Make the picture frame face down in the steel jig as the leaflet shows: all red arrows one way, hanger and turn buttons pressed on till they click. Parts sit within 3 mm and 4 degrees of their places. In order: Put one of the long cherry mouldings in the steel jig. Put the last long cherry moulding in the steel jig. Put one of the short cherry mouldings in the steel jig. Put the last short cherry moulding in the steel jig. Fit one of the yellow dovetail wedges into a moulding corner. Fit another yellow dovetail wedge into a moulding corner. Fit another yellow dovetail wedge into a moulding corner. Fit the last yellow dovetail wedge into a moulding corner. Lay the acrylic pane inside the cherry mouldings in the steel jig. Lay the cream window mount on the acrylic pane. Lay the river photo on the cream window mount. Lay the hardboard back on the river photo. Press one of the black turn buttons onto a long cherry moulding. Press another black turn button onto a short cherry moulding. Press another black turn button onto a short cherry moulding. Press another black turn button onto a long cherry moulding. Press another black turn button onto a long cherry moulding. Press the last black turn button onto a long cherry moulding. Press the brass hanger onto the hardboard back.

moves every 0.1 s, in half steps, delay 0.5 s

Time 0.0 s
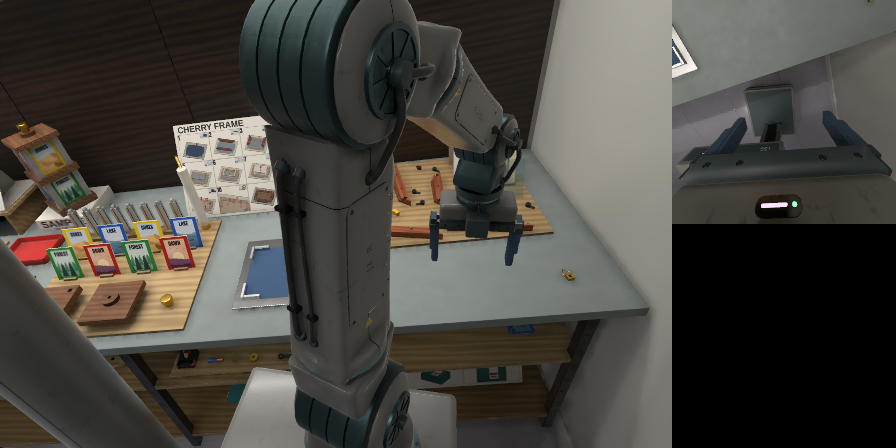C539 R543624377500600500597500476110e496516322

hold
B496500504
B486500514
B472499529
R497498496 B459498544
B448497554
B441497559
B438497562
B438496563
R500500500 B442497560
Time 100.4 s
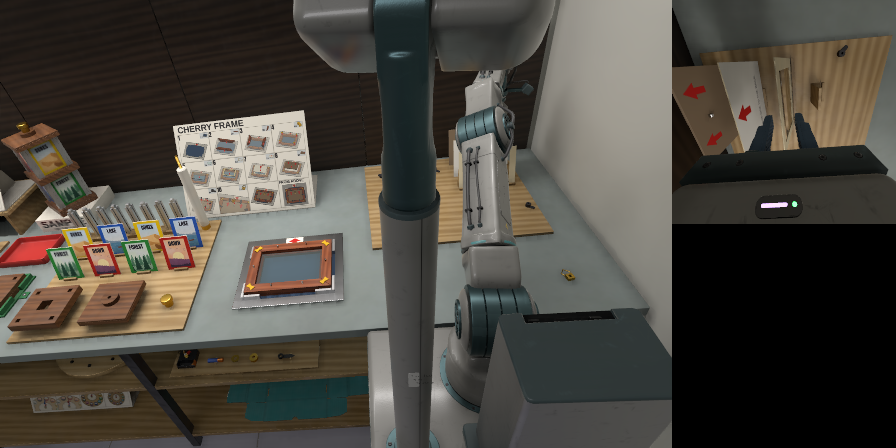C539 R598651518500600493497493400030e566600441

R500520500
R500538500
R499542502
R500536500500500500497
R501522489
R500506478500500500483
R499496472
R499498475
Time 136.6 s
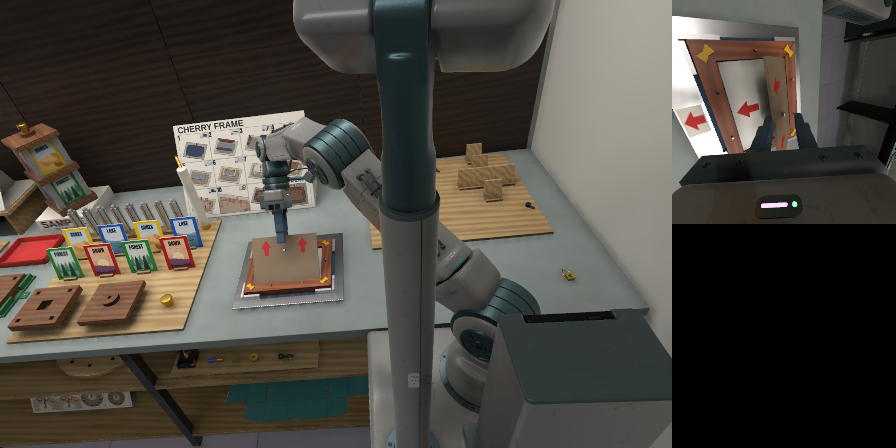C539 R449662447498582443498443418029e491584410

R499522506
R501512507
R502504510
R502500510
R500498509
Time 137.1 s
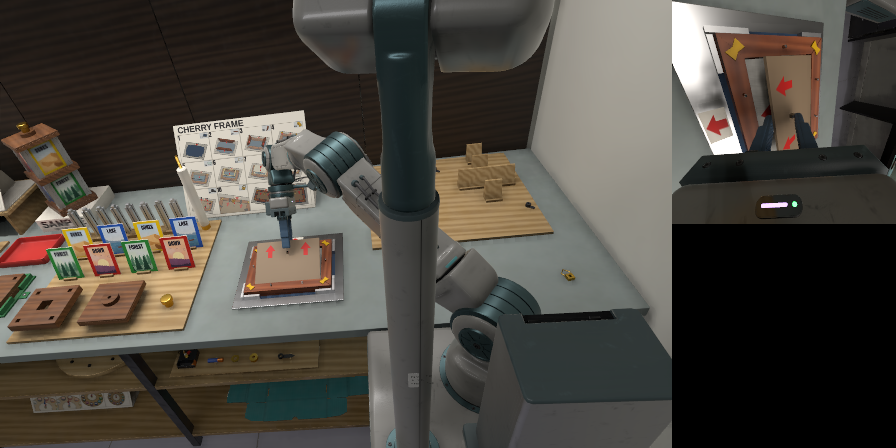C539 R449673453498582443498443418029e489593415

R501498512
R501500512
R501500507
hold
R500500500
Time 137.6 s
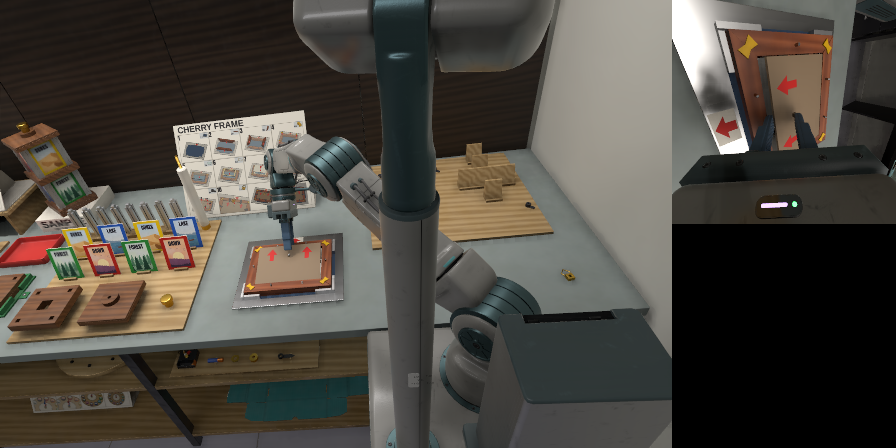C539 R449675455498582443498443418029e489595417

hold
R502498501500500500503
R505482503
R519468507504502500500
R552468522511506501500
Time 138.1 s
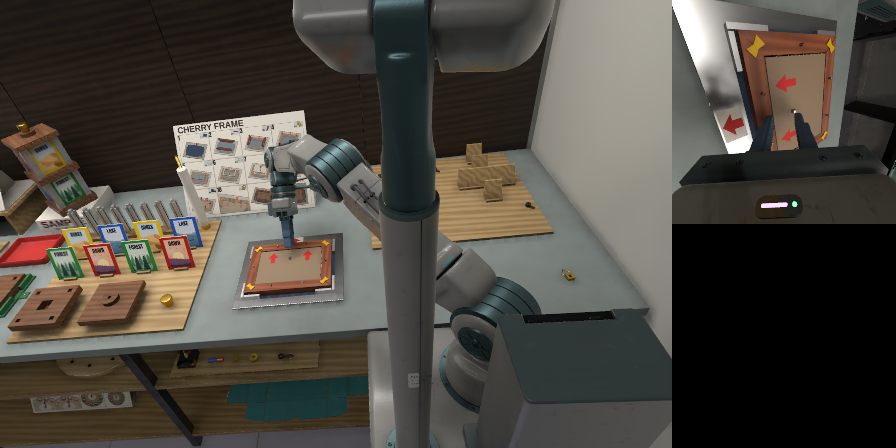C539 R449675457498582443498443418029e489596418

R588476538517510502500
R612486553523512503500
R622492556525512504500e548438486
R625496555525514504500e547448488
R624498557525514504500
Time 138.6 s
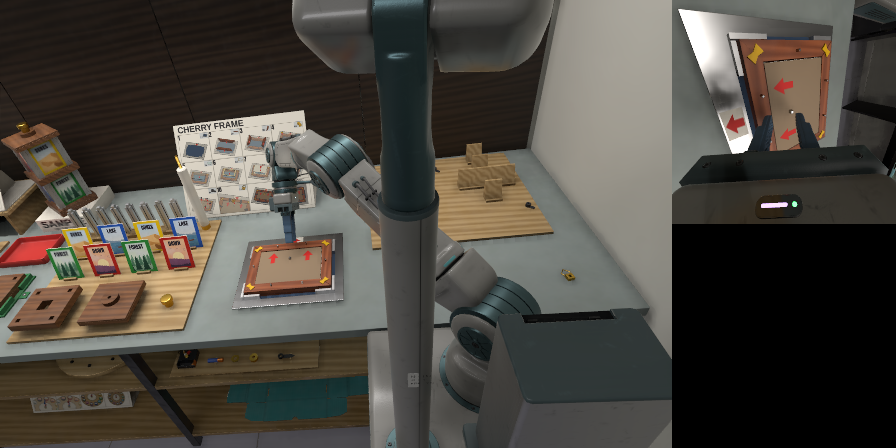C539 R454670459497584446496446416032e492591417

R624500557527514505500
R625498555526514507500
R625498555524514506500
R624500557523514507500
R622502556525514508500
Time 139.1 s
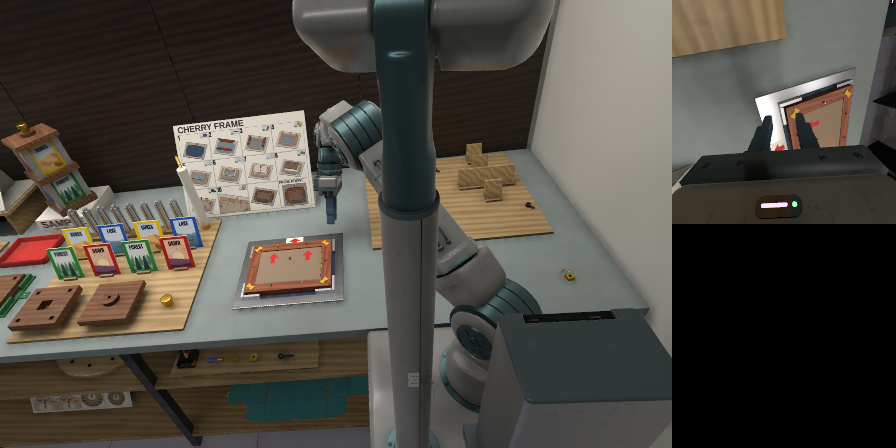C539 R486668473488594467487465407032e506576414

R623504554525514508500
R619508552522514509500
R611514550520514508500
R586520538517512506500
R559522526512508504500
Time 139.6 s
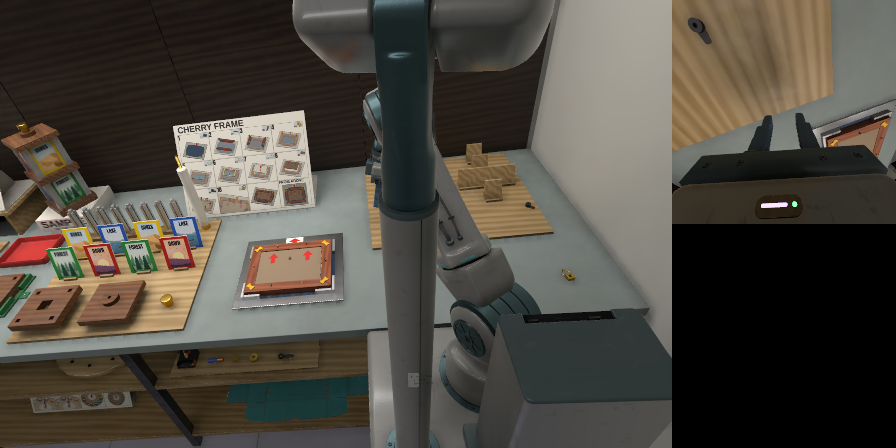C539 R519668487479597491476486404032e522569416

R528520515
R511516505502500501500
R502510501502500501500
R500504500
hold
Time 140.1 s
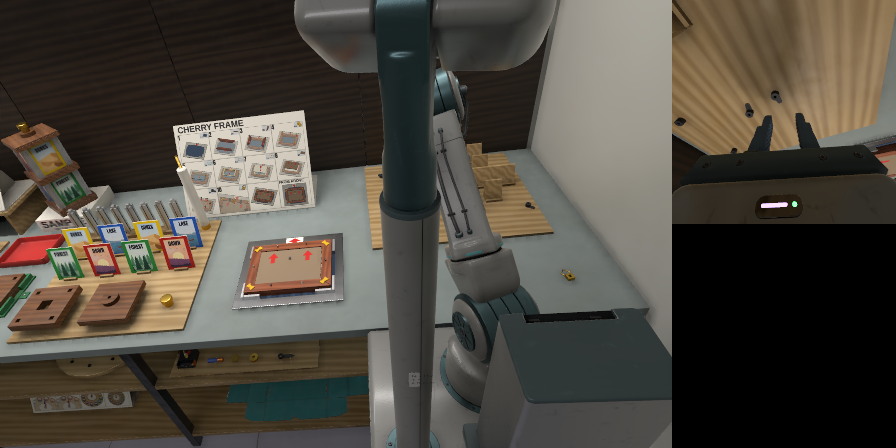C539 R545672498473596509466500406032e536570422

R498500499
hold
hold
R500518500
R500534500500502500500e493516514
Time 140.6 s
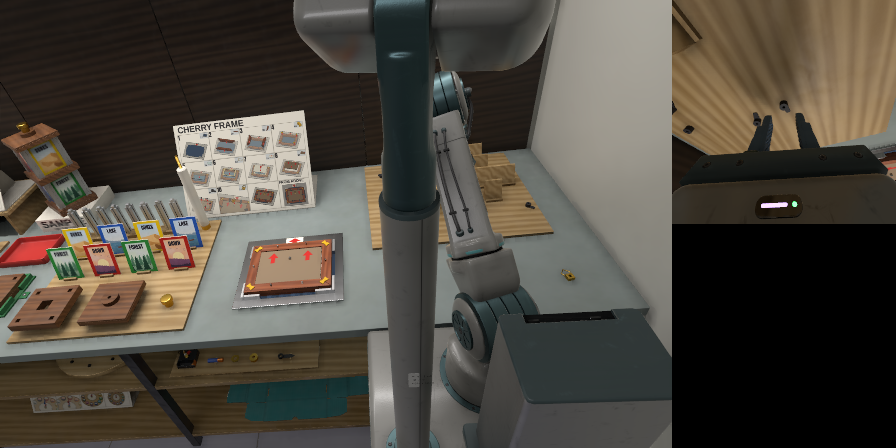C539 R546675499473596511466501406032e537571423

R500538500
R500530500
R503516499
hold
R498500499
R498500499500500500467
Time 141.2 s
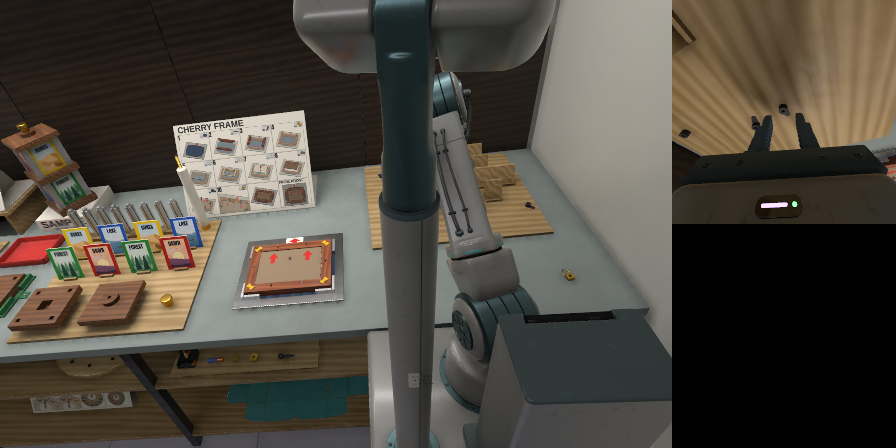C539 R546679499473596511465501406032e536574425

hold
hold
hold
hold
hold
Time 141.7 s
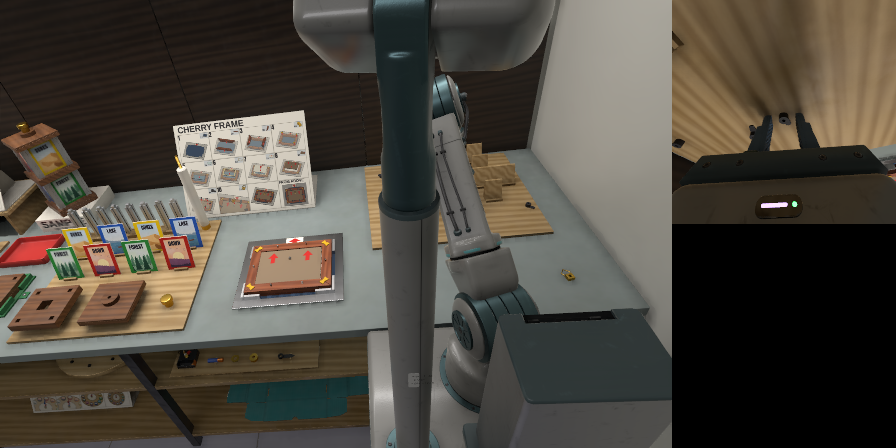C539 R546682499473596511465501406031e536575426

R500482500
R493462496500496500500
R464448484500482496500
R431448467499466493500
R403460452500454491500
R391474446500446491500
R384486445499442493500
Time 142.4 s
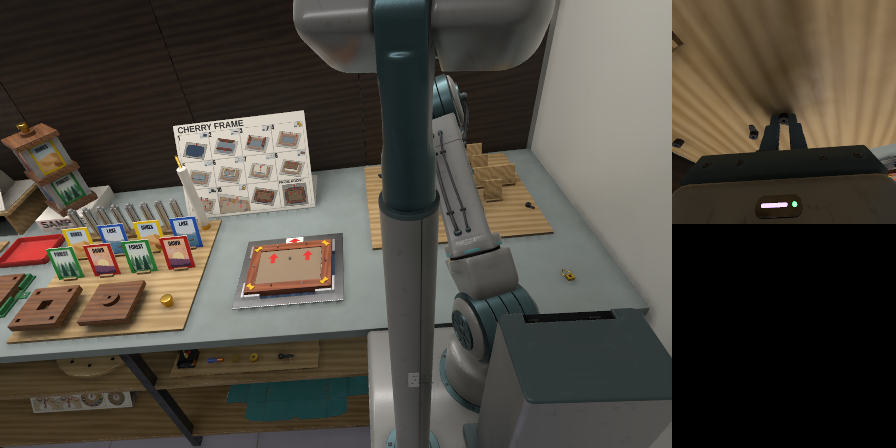C539 R546680499473596511465501406012e536573424

R383494444498440495500
R383498442497440496500
R383500442496442498500
R383500442496442500500
R383500442495442502500
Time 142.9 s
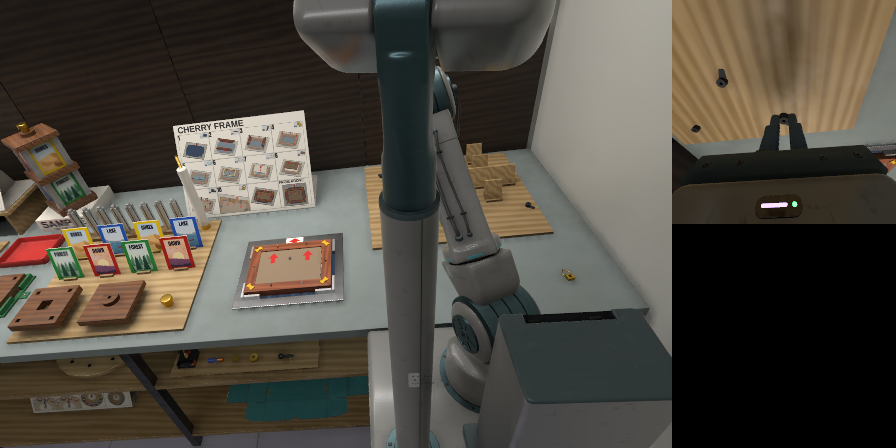C539 R524670488477597502502502400012e526565413

R383502442496442503500
R383504442495442504500
R389504445495444506500e454522497
R399508452495450506500
R421512462495462506500
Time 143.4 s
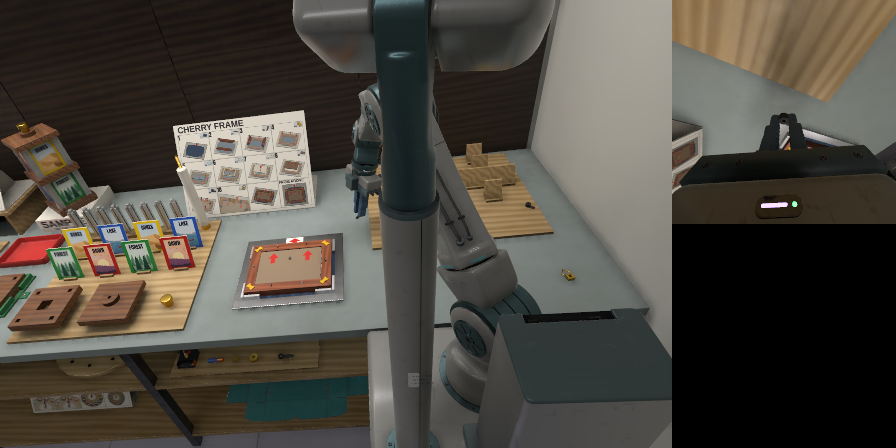C539 R492669474482598488555499416012e516565408

R447514473495474504500
R475512487498486504500
R491512495499494502500
R498508499
hold
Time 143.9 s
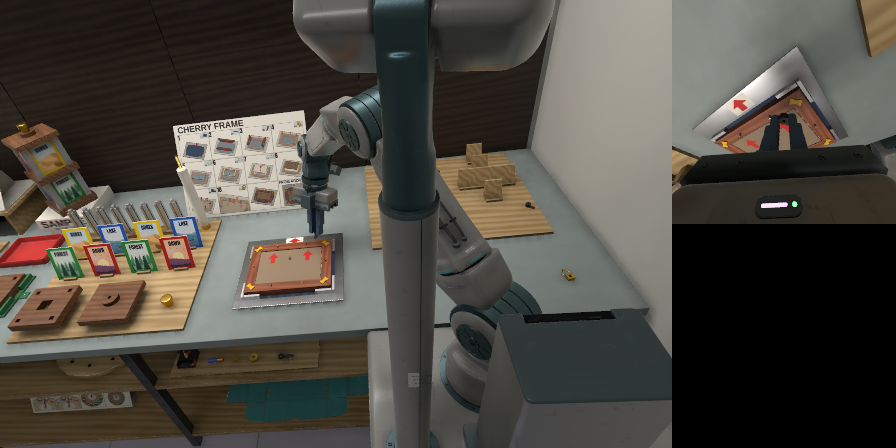C539 R463671460488596476588499453012e505571408

hold
hold
hold
hold
hold
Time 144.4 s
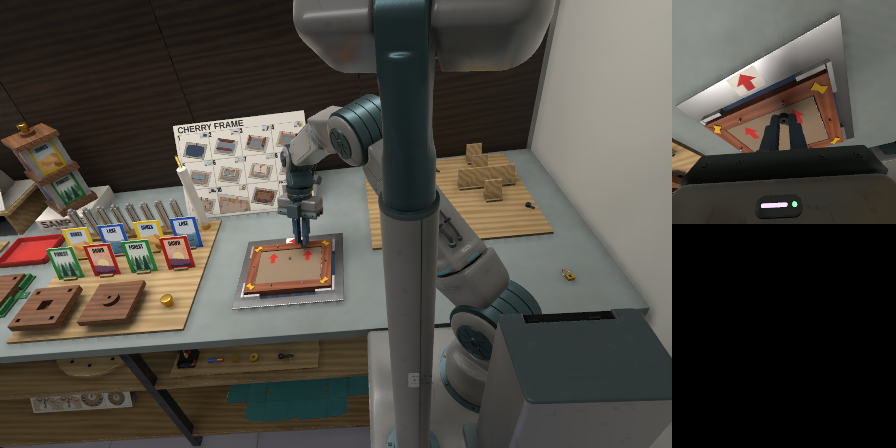C539 R458674457488596473592500462012e503573409

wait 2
R505502512
R510504521
R511506519500502500500
R506506510
hold
R499504502
R500504500
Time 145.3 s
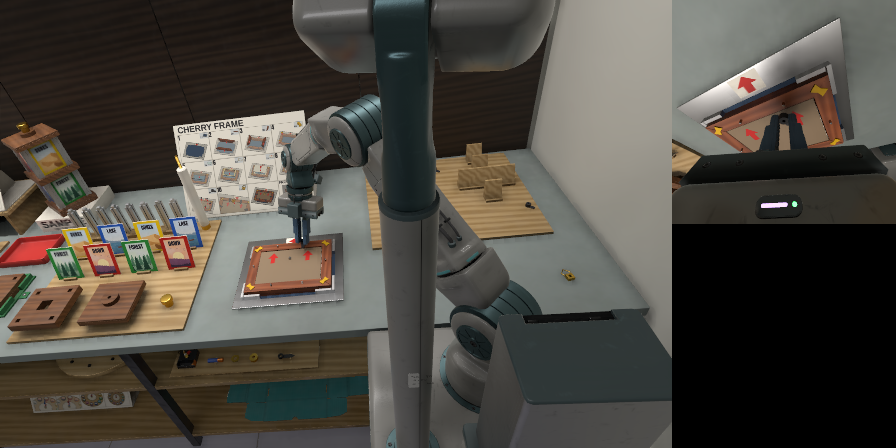C539 R458674459488596473592500461012e503574410

R500504500
R500506500
R500508500
hold
hold
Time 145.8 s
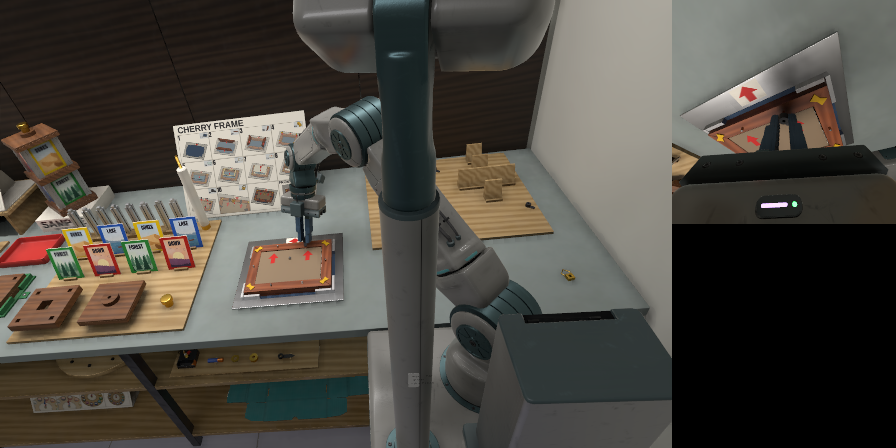C539 R459675461488596473592500461012e503575411

hold
R500504500
R500510500
R500510500
R500508500
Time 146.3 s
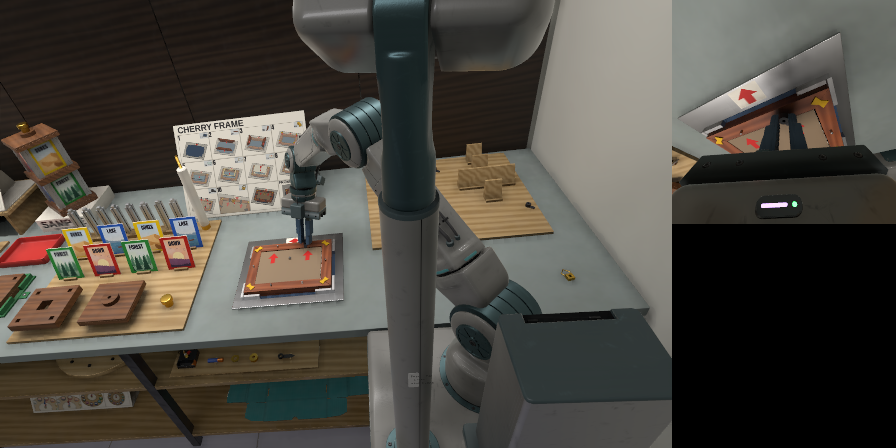C539 R459677461488596473592500461012e503575411

hold
hold
R500500500
R500496500
R500494500
hold
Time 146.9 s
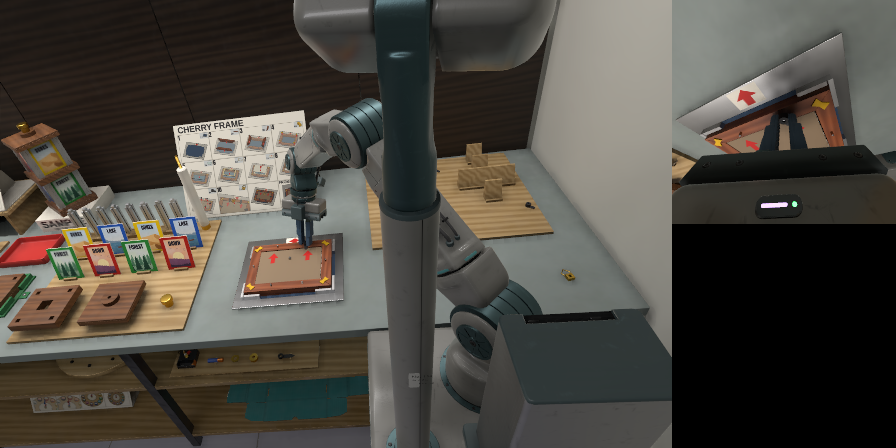C539 R459678461488596473592500461012e503576412

hold
hold
hold
R500502500
R500504500500500500516
R502504501
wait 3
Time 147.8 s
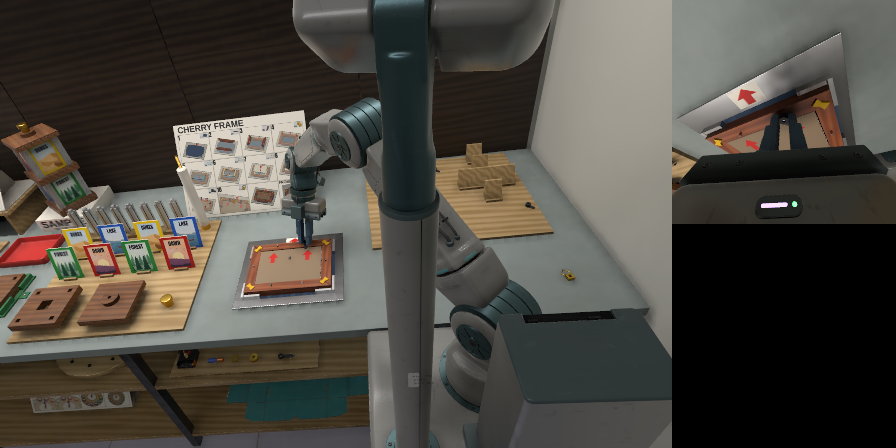C539 R459677461488596473592500461012e503575412

hold
R503482504500502500504
R509466514501508498500
R530464542505528496500
R553474572506546492500
R569484594507560490500
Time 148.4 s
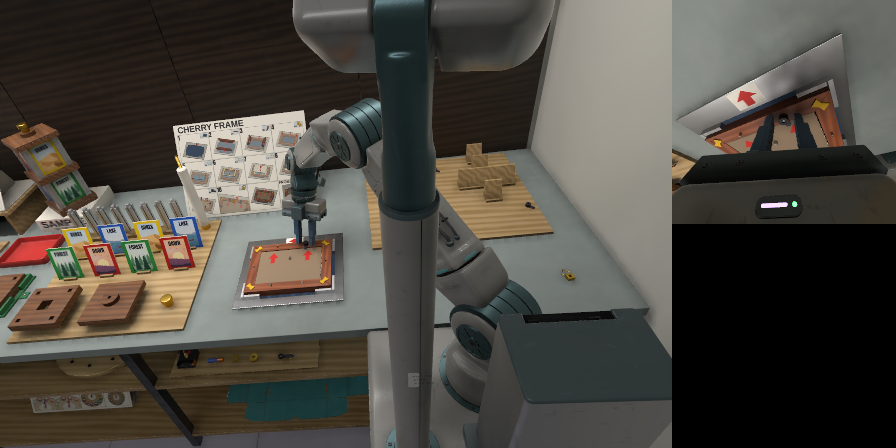C539 R459678461488596473592500461028e503576412

R576492602506566492500
R578496605505570494500
R579498608507570495500
R578500607508570497500
R576500606507570499500
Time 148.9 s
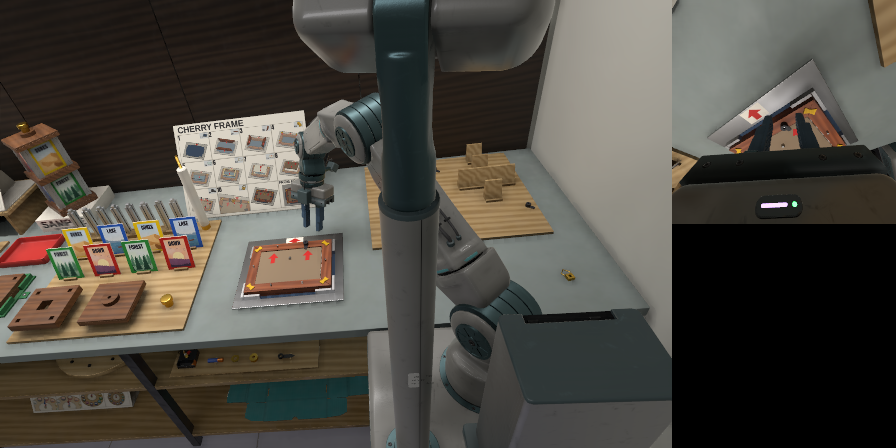C539 R469671475486597481576498435032e507574413

R578500605505570503500
R578502605504568505500
R578502605505568507500
R577504605504568509500
R574506601503566511500
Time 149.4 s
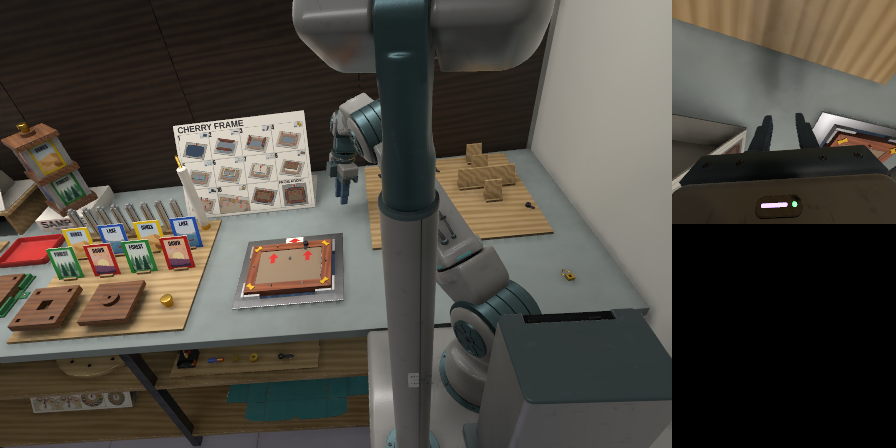C539 R490670503482598497520500402032e512581423

R567508593503560511500
R553512572503548508500
R535514550503532508500
R518514527502516505500
R507512513502506501500
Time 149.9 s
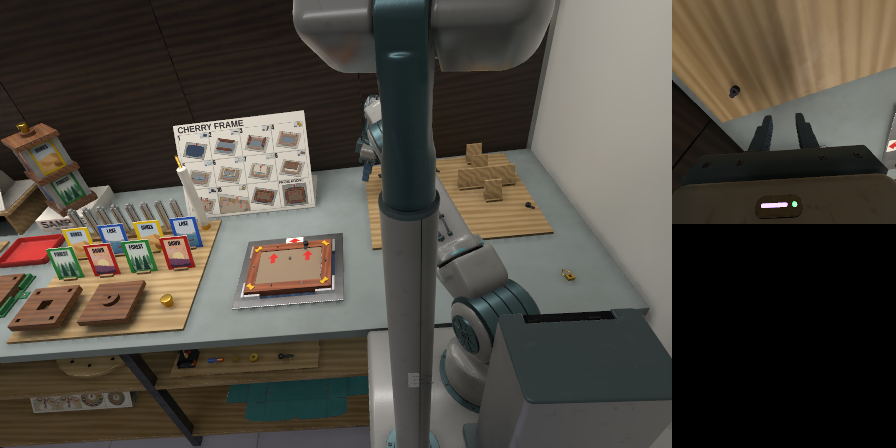C539 R511671530479597512458502409032e523596437

R501508503
R500502500502500501500
R500500500
hold
hold
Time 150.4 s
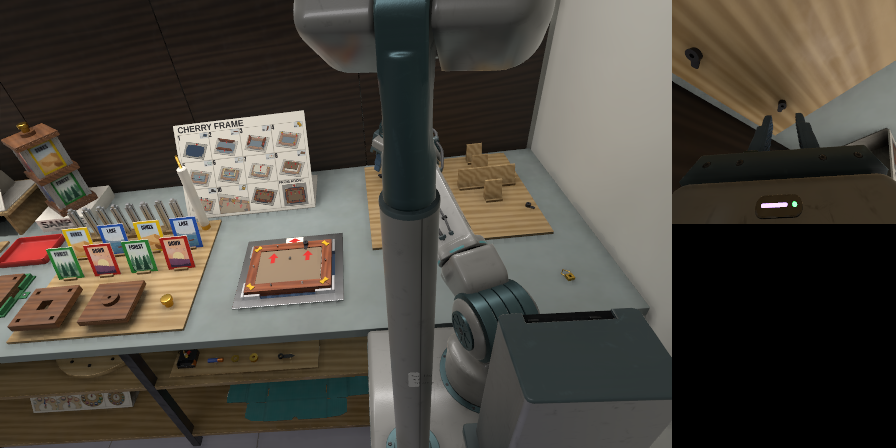C539 R520674542478596519436500423032e530607444

R500518500500502500500
R498534499
R498538499
R500528500
R500516500
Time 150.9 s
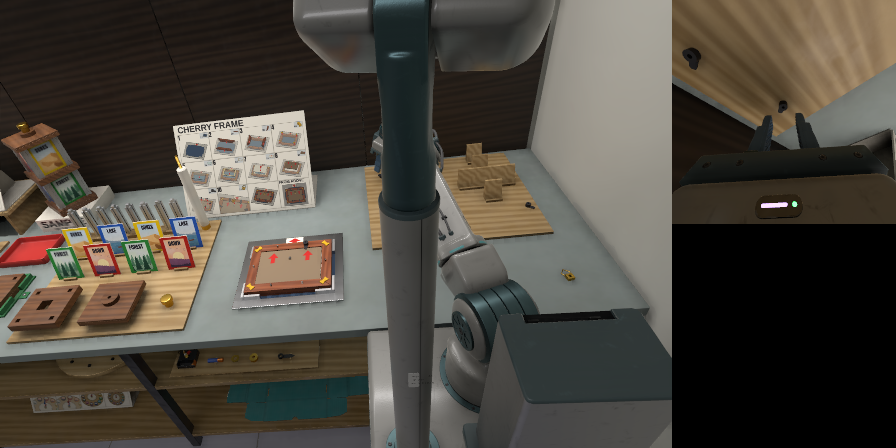C539 R520675542477595520436500423032e530607444

hold
R500500500
R501500498500500500468
hold
hold
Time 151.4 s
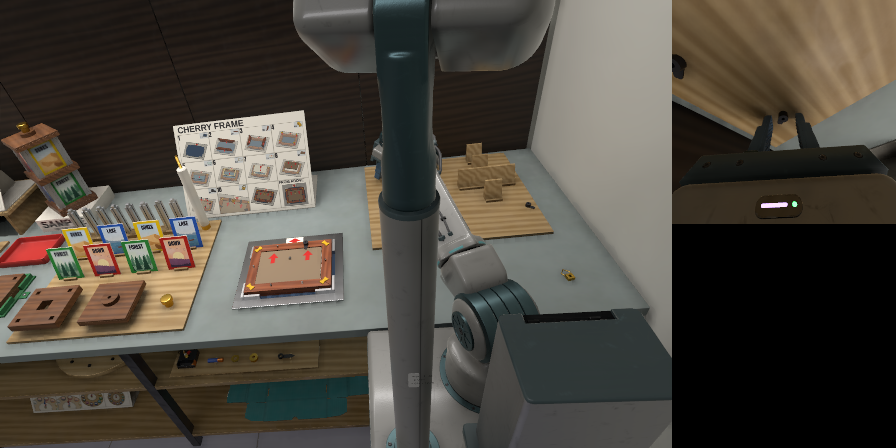C539 R520682542478595520435500424032e529610444

hold
hold
hold
R498480499
R496460491500498500500
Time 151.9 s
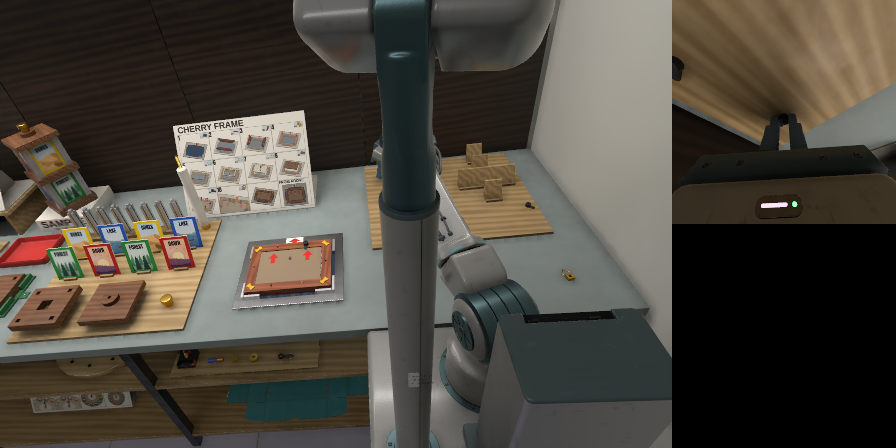C539 R520682542478595520435500424012e529609444

R482448464499490497500e472444472
R466450431497480496500
R450458405497472496500
R447474389497466496500
R443488383497464496500
R442494380497464496500
R442498380497464496500
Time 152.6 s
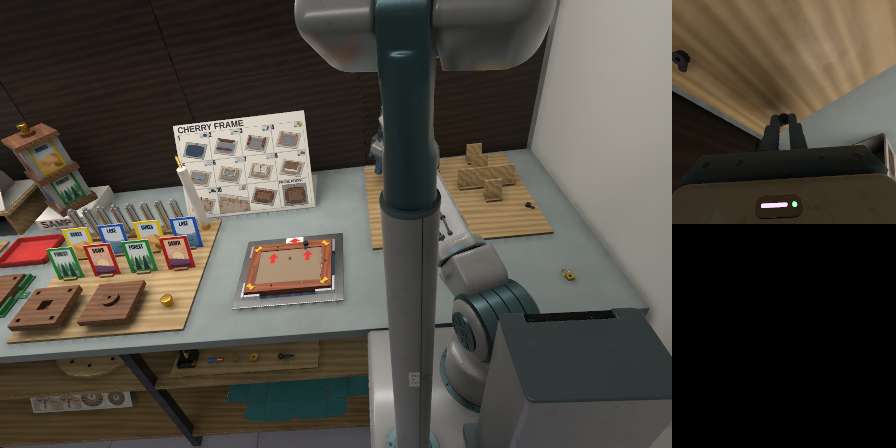C539 R516673535477596518441501419012e524598439

R442500380496464498500
R441500382496464500500
R441498382497466501500
R441498382499466502500
R441500382499464502500
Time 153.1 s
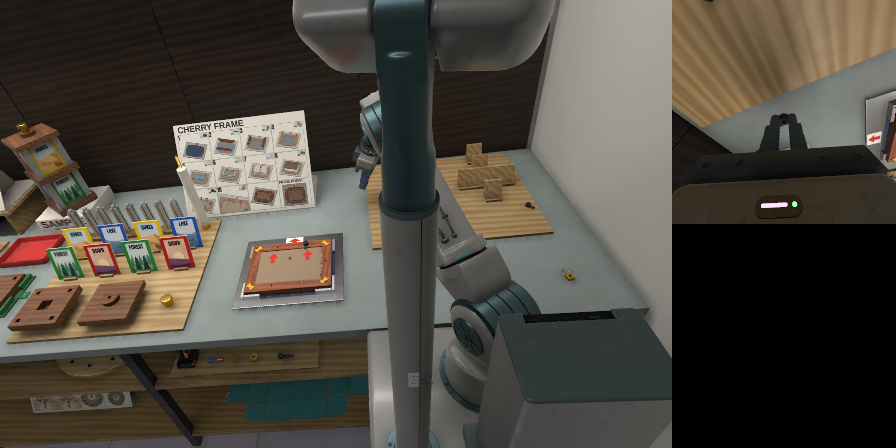C539 R501669504476597509469501405012e516575420

R441502382497464501500e493468443
R443502383497464501500e494472445
R445504389498466504500e500476453
R451508398498470504500
R460512421498478504500
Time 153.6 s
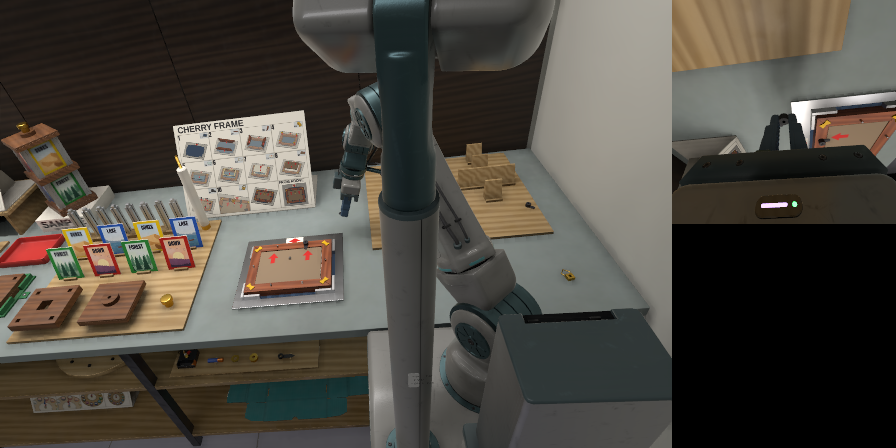C539 R484669473473596500501500400012e515562403

R472514445499484502500
R487514473499492502500
R495512488499496502500
hold
R500504500
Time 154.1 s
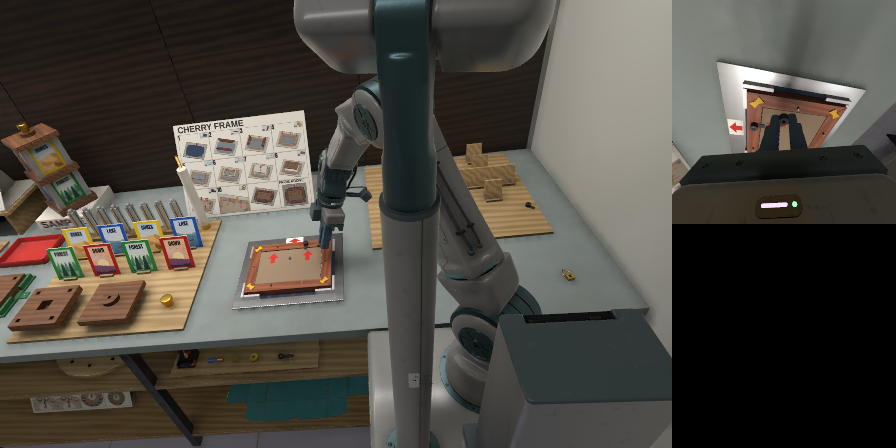C539 R470671446473596491529500404012e514557392

hold
hold
hold
hold
hold
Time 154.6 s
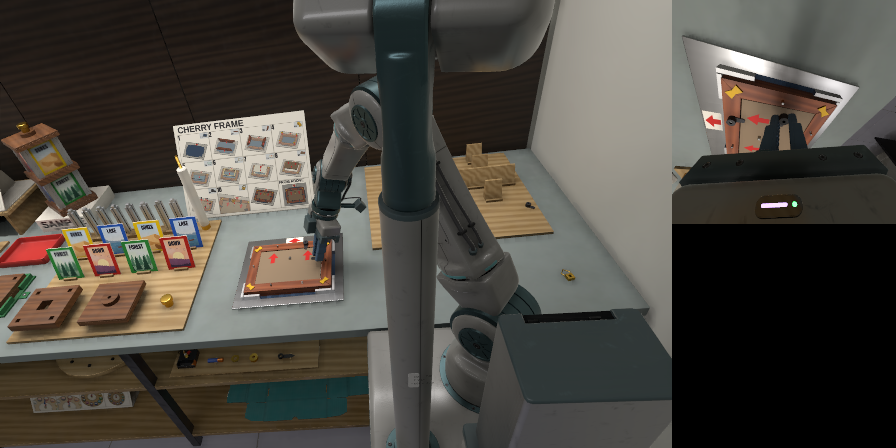C539 R468674442472596490533500406012e513557392

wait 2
R512500504501500498500
R523502507501498498500
R521502506
R513504505
R504504502501500498500
R500504500
R500504500
R501506498
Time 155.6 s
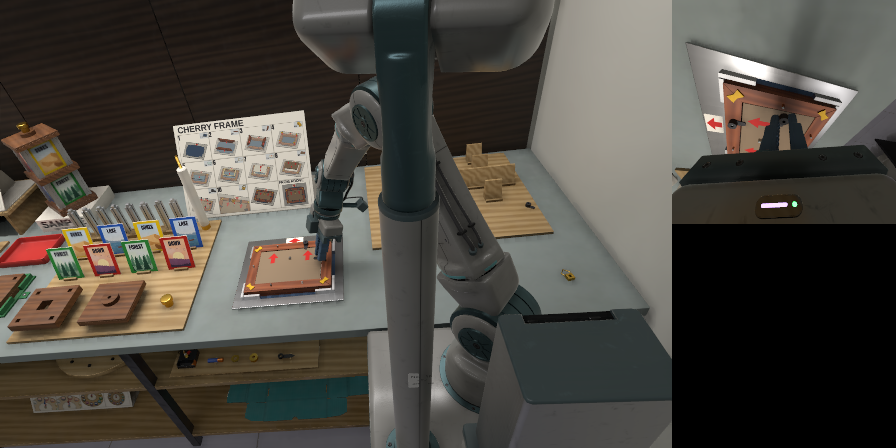C539 R471674443473596490534500406012e514557392

R500506500
R500506500
R500504500
hold
hold
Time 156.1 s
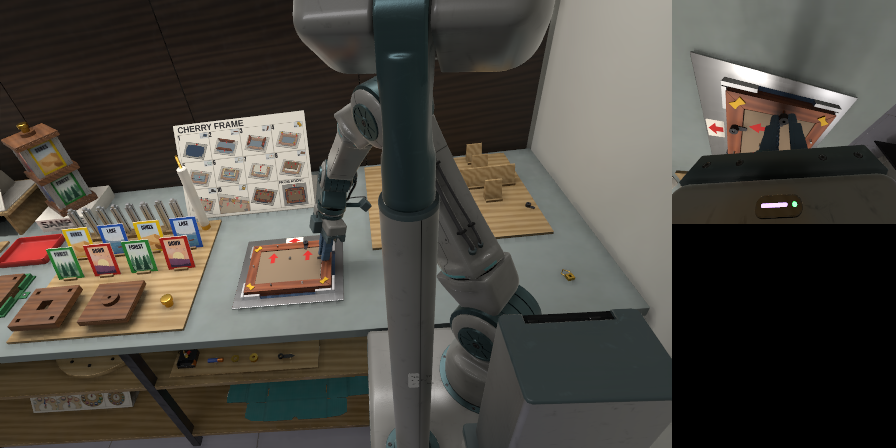C539 R472675443474596490534500406012e514557393

hold
R500504500
R500510500
R502510501
R502508501
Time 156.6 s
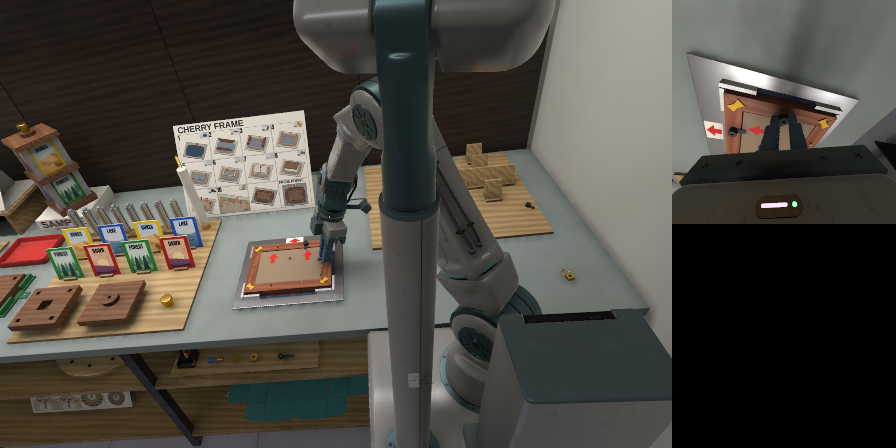C539 R472676443474596490534500406012e513557393

hold
hold
R500504500500500500500
hold
hold
R500498500
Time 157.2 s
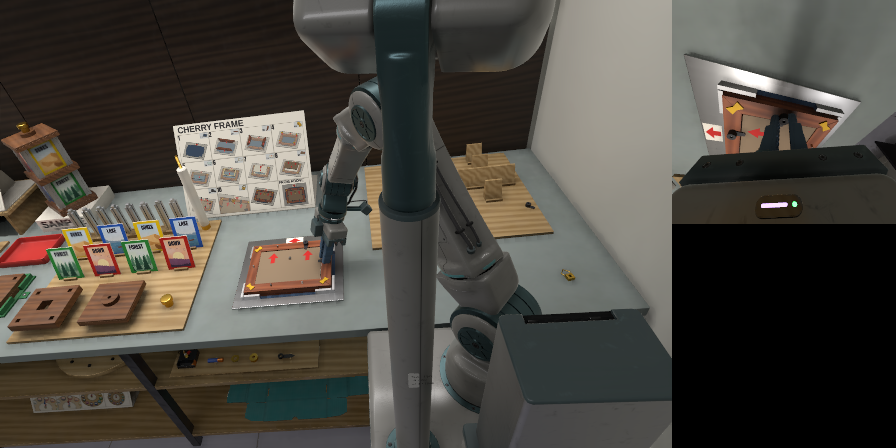C539 R472678443473596490534500406012e513558394

R500494500
R500494500
hold
R500498500
hold
hold
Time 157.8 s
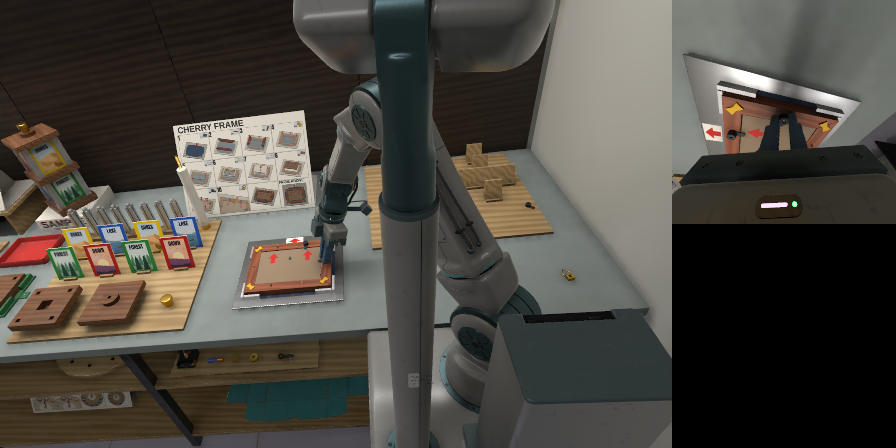C539 R472678443473596490534500406012e513558394

R500502500
R500504500500500500516
hold
hold
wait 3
R505482503500498500504
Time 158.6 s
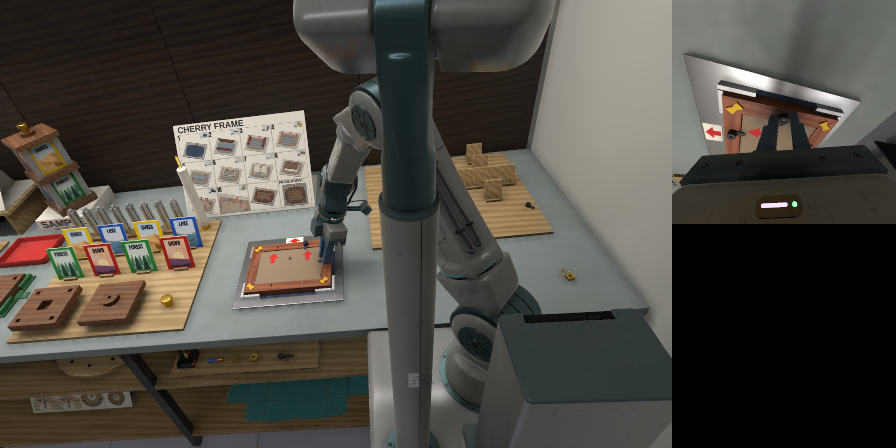C539 R472678443474596490534500406028e513558394

R514466512503490499500
R538464540506468496500
R563474566511446492500
R581486584511434492500
R586490587509428491500
R589496589507426490500
R589500589505424491500
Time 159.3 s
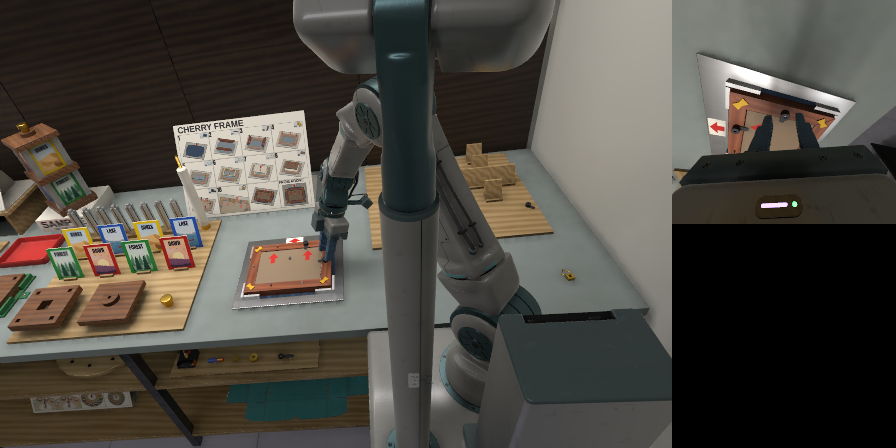C539 R476672446476596490544502410032e516557393

R589500589502424492500
R588500590501426494500
R587500589498426495500
R588502588496424494500
R589502589494424495500
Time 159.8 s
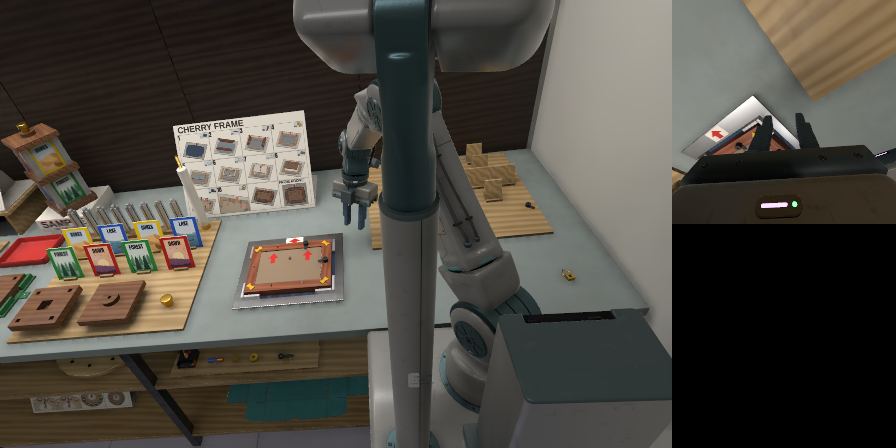C539 R499670469492599486590502456032e521563407

R589502589491426495500
R586506587489428495500
R581510582487432495500
R566512565488444496500
R548514547492460498500
